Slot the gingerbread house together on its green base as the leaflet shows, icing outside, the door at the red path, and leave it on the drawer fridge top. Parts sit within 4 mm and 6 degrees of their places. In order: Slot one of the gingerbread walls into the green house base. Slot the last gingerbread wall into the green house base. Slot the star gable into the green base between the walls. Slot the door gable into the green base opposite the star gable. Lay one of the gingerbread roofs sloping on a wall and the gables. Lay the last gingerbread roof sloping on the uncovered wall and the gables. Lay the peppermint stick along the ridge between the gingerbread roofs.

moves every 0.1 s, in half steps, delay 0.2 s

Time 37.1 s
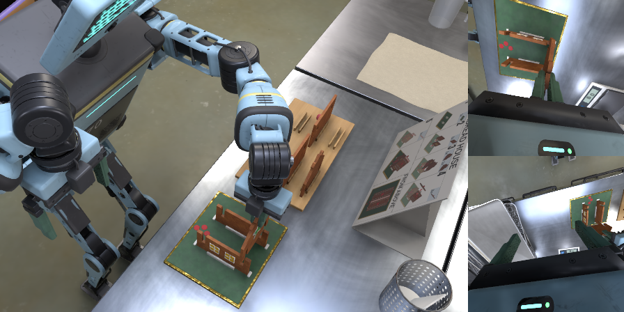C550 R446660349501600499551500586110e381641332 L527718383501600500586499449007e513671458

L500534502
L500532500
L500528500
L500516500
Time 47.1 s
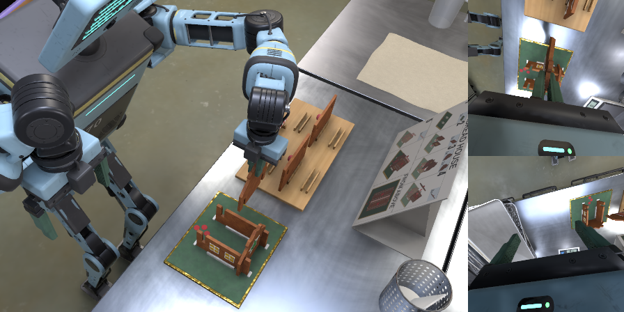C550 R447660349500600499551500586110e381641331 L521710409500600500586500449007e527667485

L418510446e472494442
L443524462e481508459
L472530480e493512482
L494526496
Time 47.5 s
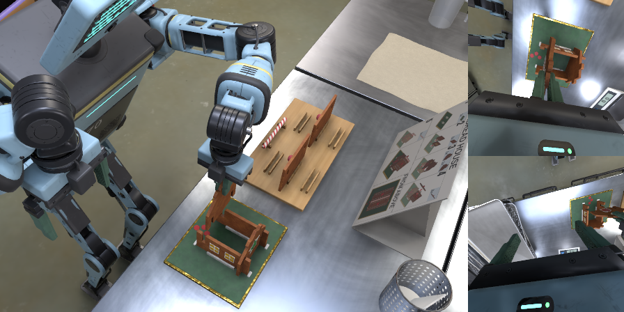C550 R446660349501600499551500586110e381641332 L504713398500600500586500449007e522667472

L500508500
hold
hold
L500512500
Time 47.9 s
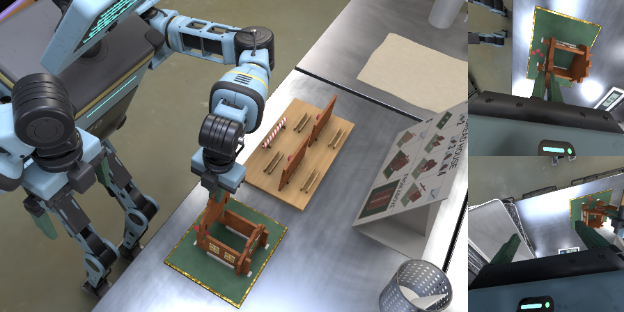C550 R447660349501600499551500586110e381641332 L503717397500600500586500449007e522669472

L500526500498502500500
L500534500
L500534500
L498532500
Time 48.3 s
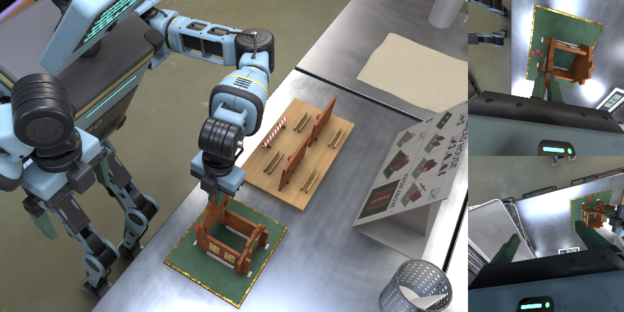C550 R446660349501600499551500586110e381641332 L503720397500600499586500448007e522670472

L498528500
L500518500
hold
hold
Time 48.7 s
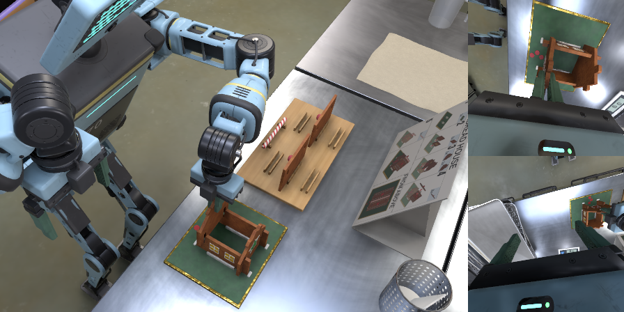C550 R446660349501600499551500586110e381641332 L503727397500600499586500448007e523675472

hold
L500500500502500498500
L500506500
L500510500
L500512502
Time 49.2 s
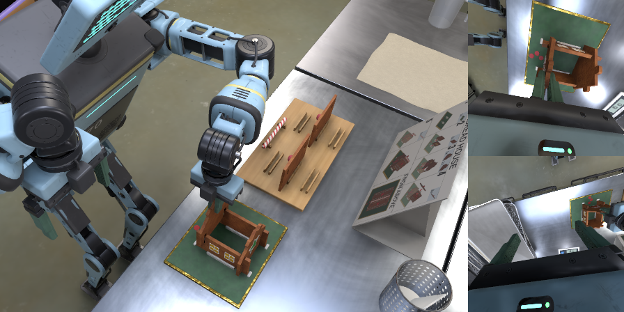C550 R446660349501600499551500586110e381641332 L503728397501600500586500448007e523675471

L500510502
L500510500
L500512500
L500512500
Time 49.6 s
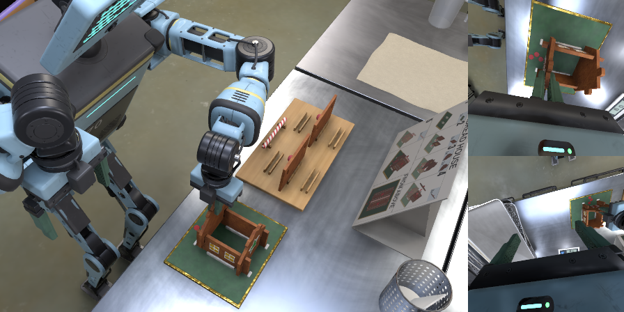C550 R446660349501600499551500586110e381641332 L503730397501600500586499448007e523676472

L500510500
L500510500
L500512500
L500512500
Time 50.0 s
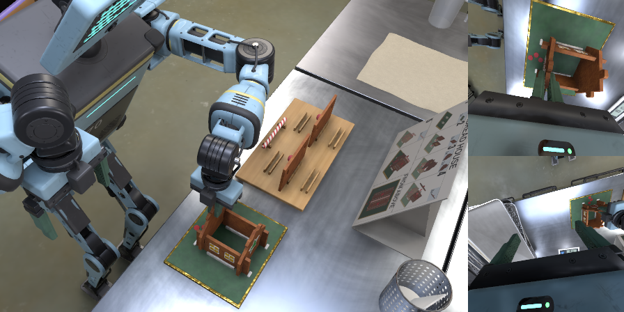C550 R446660349501600499551500586110e381641332 L503732397501600500586500448007e523677471

L500510500e500498500
L500510500
L500510500
L500510500
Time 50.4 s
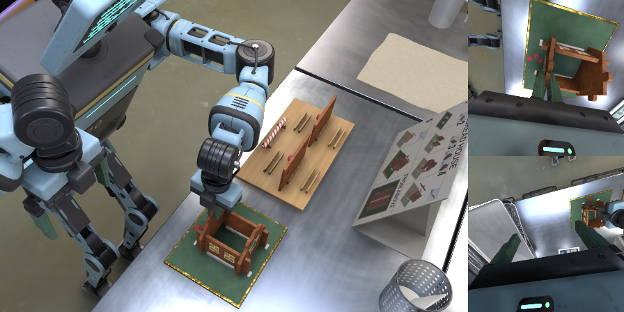C550 R446660349501600499551500586110e381642332 L503735397501600500586500448007e523678471

L500508500
hold
hold
hold
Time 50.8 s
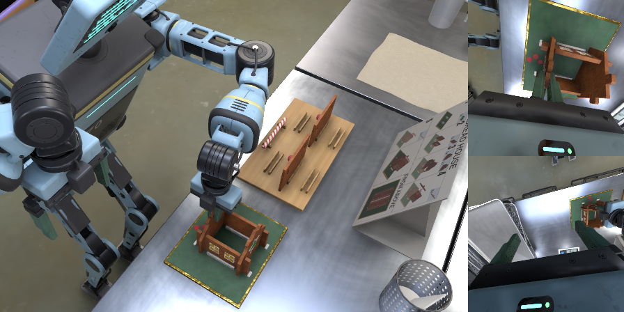C550 R446660349501600499551500586110e381642332 L503737397501600500586500448007e523679471

L500500500500500500531
hold
hold
hold
hold
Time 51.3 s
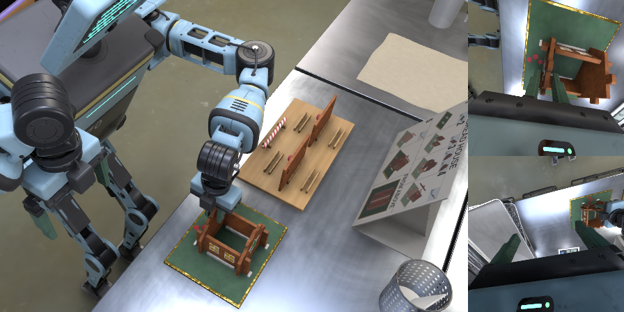C550 R446660349501600499551500586110e381642332 L503737397501600500586499448030e523679471

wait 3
L500478500
L502454504498498500500
L509438515494488500500
L518440527490478501504
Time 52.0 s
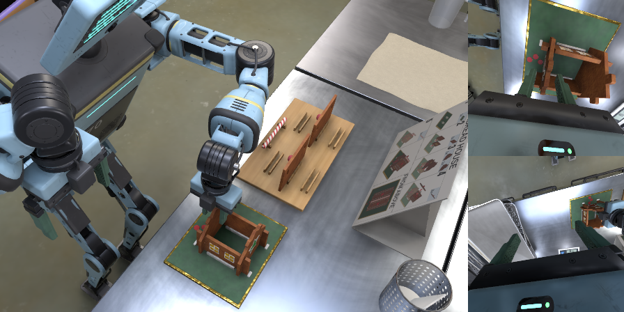C550 R447660349501600499551500586110e381642332 L503734397501600500586499449038e523677472

L527464538486472503500e525480562
L529494544484468503500
L529510544482466503500
L529516544482466503500
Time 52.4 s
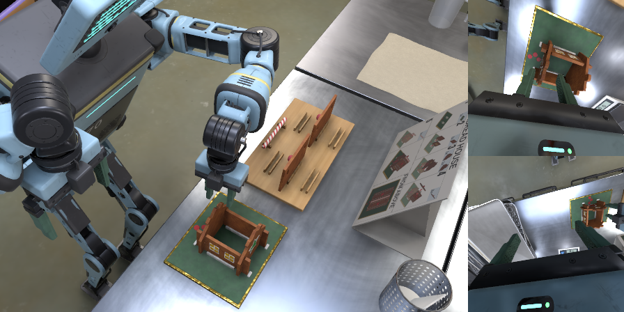C550 R446660349501600499551500586110e381641332 L507724402500600493592497461042e527673480

L531514544482466503500
L531514546482464503500
L531514546482464503500
L531512546482466503500
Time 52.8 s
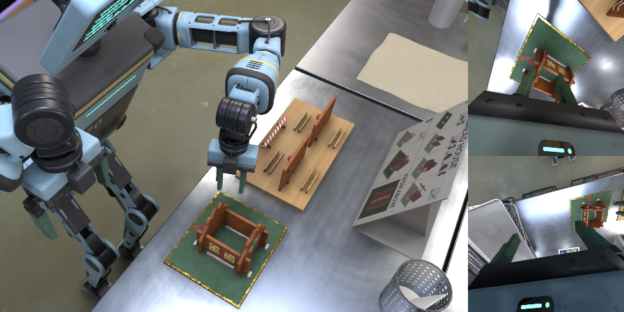C550 R446660349501600499551500586110e381641332 L514727413502598478599495490042e533677502

L531514546482466503500
L533514546484466501500e498512576
L533512546484466497500e493508569
L535512546484466495500e491512569
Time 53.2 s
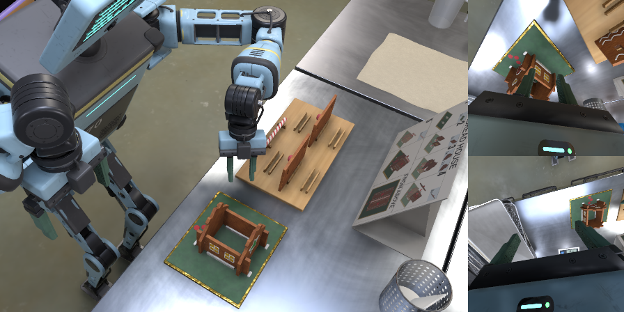C550 R446660349501600499551500586110e381641332 L521730423508594466599498516042e533681519

L536514548485466493500
L536514548485466491500
L536512548485466489500
L536514550487466489500
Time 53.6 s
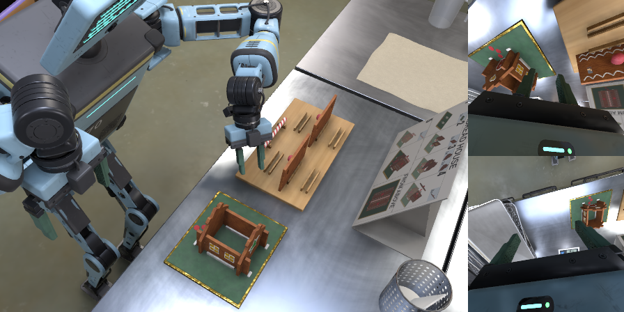C550 R446660349501600499551500586110e381642332 L528733432519590460592497538042e532683530

L538512549487466489500
L538512549485466489500
L536512550485464489500e479512546
L536512550485464489500e479512542
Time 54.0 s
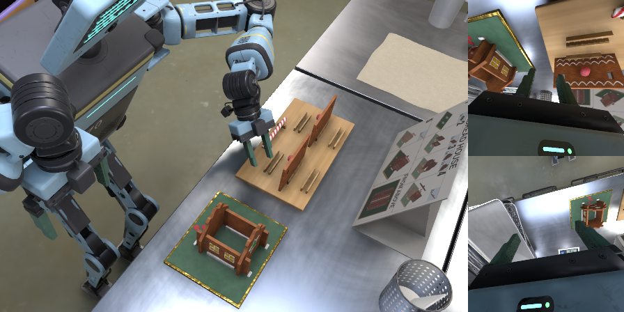C550 R446660349501600499551500586110e381642332 L537735444539582458577496563042e527688545

L538514549487466489500e481510537
L537518545487468491500
L536522527491478493500
L533526508496488496500
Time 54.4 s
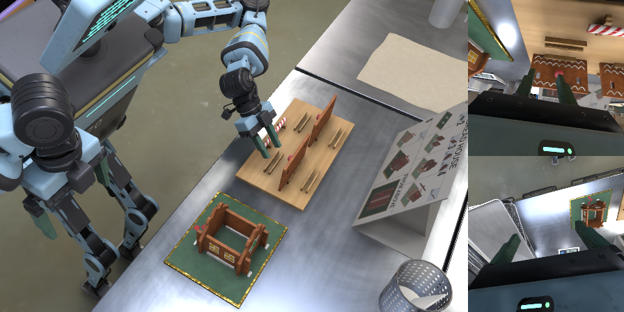C550 R446660349501600499551500586110e381641332 L544738453554574461561498580042e523690551

L520518499498494498500
L506506498
hold
hold
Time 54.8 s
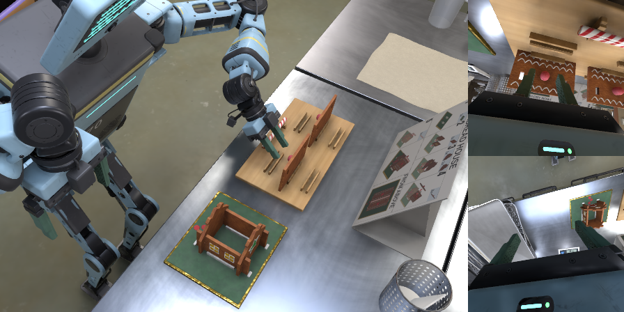C550 R447660349501600499551500586110e381642332 L550742457561571464551500586042e522693553

L508506495
L517514491500502500500
L523520488
L525522486
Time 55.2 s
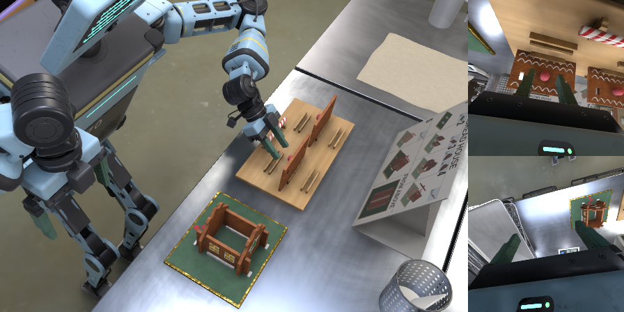C550 R446660349501600499551500586110e381641332 L551743456561570464551500586042e523693552

L521520488
L513516491
L506508496
hold
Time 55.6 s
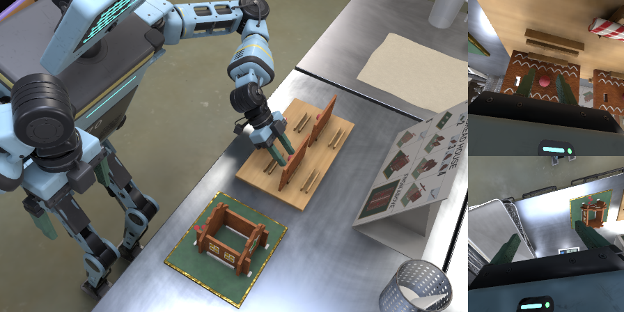C550 R446660349501600499551500586110e381642332 L556748454561570464551500586042e524695549

hold
L500500500500500500473
hold
hold
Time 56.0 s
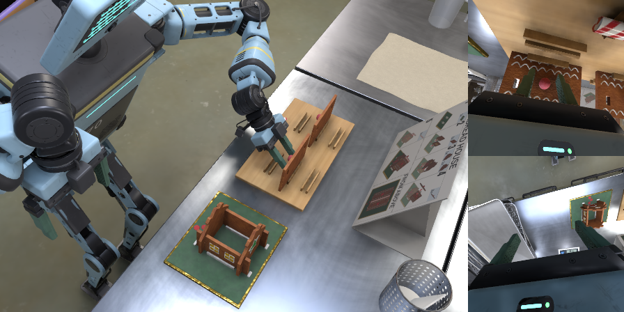C550 R446660349501600499551500586110e381641332 L556748453561570464551500586041e524696549

hold
L500500500
hold
L500500500500500500494
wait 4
L500488500
L500472500
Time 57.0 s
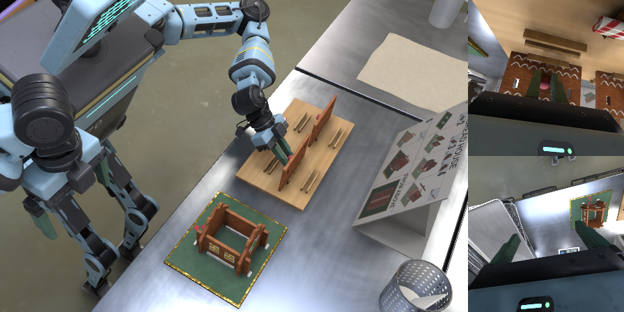C550 R446660349501600499551500586110e381642332 L556748453561570464551500586020e524696549

L502454500
L500440498500498500500
L491424487500492504500e513466481
L482418471501484508500e525460452
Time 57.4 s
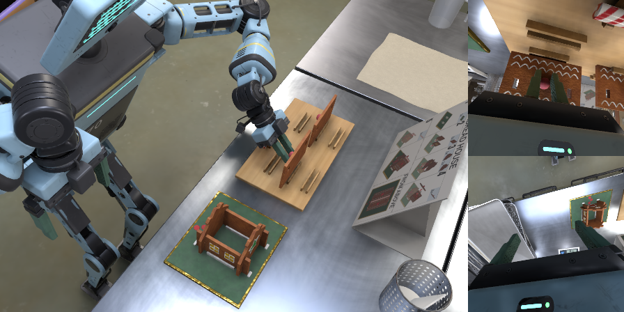C550 R446660349501600499551500586110e381642332 L557741453561570464551500586020e524692550

L475436456503476512500
L468462444503470516500
L462478441503466518500
L462482441503466516500
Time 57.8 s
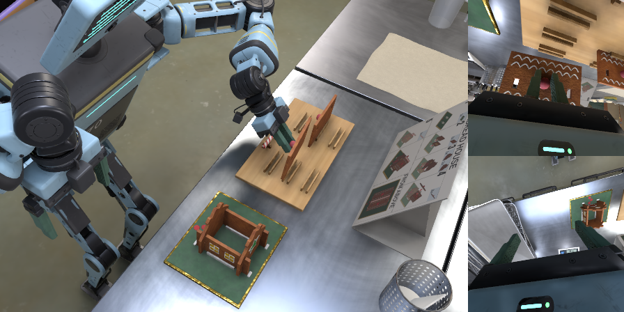C550 R446660349501600499551500586110e381641332 L552727446560575473539502592020e530686535

L462484443503466516500e514484391
L462484443503466518500e506484395
L462484441503466518500e499480398
L459484439503468518500e491464402
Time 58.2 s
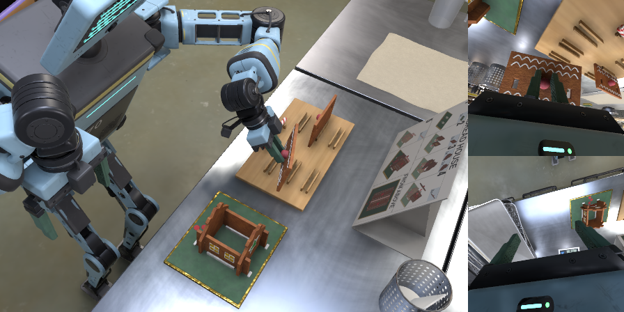C550 R447660349500600499551500586110e381642332 L544723434555583489514504599020e534683511

L460484441503468516500e483448409
L460482441501466516500e478446417
L460484441499466516500e472446422
L459482439497468516500e469452428
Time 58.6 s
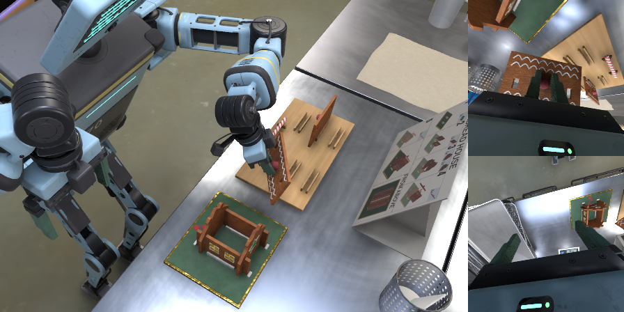C550 R446660349501600499551500586110e381641332 L535720421544590504488502599020e530674491

L459480437493468515500e469472434
L459482437489466515500e471492438
L459482437489466515500e472500444
L459484437489466513500e470504444
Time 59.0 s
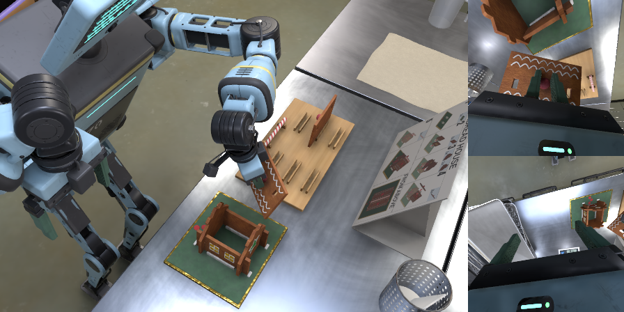C550 R446660349501600499551500586110e381641332 L526716407531594510464502593020e524667476

L461482435489468513500e466500442
L459482435489468513500e462494445
L459484435489466513500
L461484435489466513500
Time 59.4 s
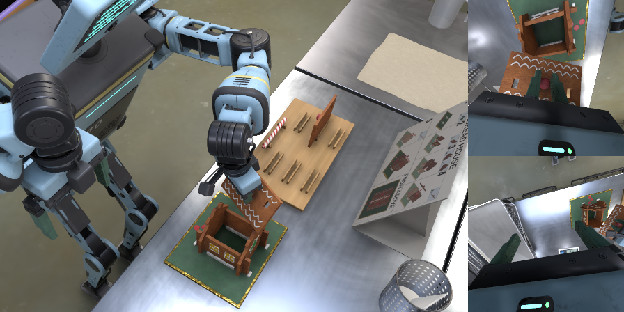C550 R446660349501600499551500586110e381641332 L519712395520598509444504583020e518667466

L461496437489468515500
L464508440489468513500
L470534452489472511500
L482558467491478509500
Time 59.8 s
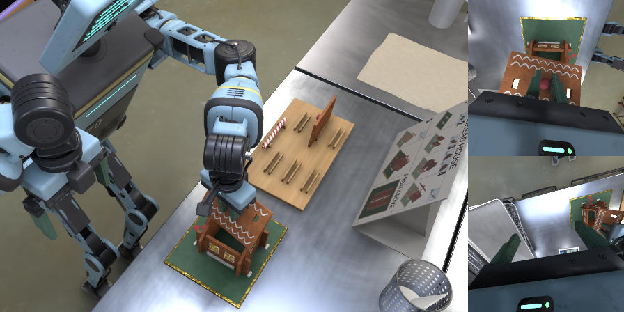C550 R446660349501600499551500586110e381641332 L509710380506600504423502563020e507669453

L493572488494488506500
L502572504498494502500e517536509
L507562510e517528515
L505546510e513522511
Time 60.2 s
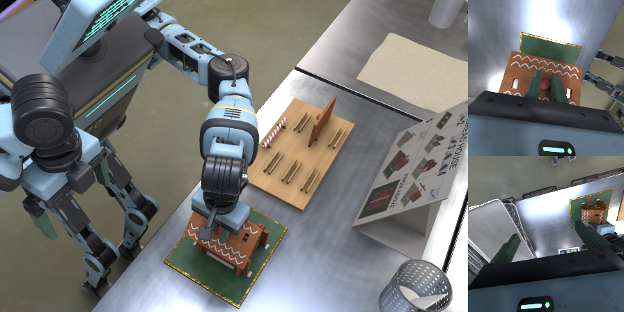C550 R446660349501600499551500586110e381641332 L505721374501600499415501552020e507676451

L502526506
hold
hold
hold
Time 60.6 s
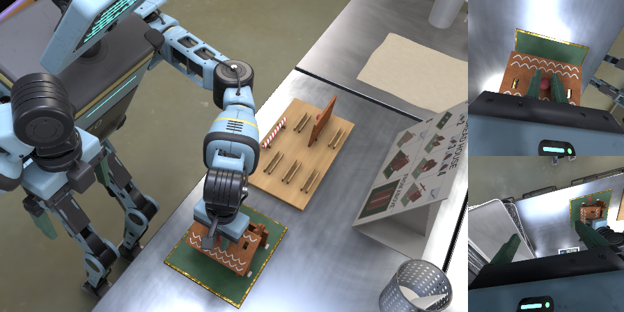C550 R446660349501600499551500586110e381641332 L506731376501600499414501551020e510681453

L500500502
L500502504
L502506506
L505506508
L504506506
